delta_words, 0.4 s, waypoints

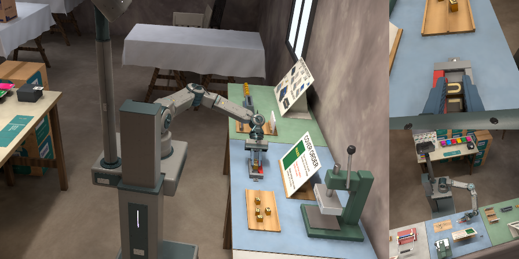R 359 1060 1520, -4 62 -78, -100 0 6, 23. Base. Camera 1107, 3 50 86, 100 -6 0

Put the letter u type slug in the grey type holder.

R down 9 away 2 close 11 B500500500
